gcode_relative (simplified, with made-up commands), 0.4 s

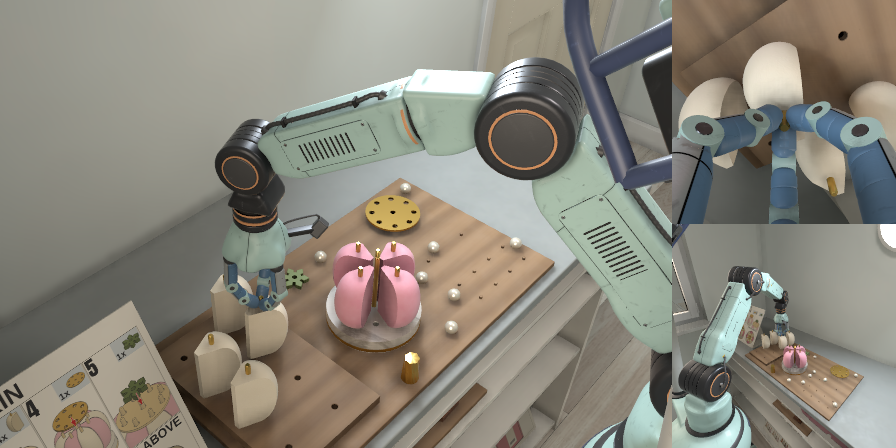R 514 210 145, 0 1 -100, -49 87 1, 2, tips 0 -10 146, 8 5 146, -7 4 146. Base. Camera -87 742 970, 50 -58 -65, -75 -67 2

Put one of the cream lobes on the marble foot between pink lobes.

G91 G1 X-0.2 Y-0.1 Z19.7 A0.0 B0.0 C0.0 S0.0
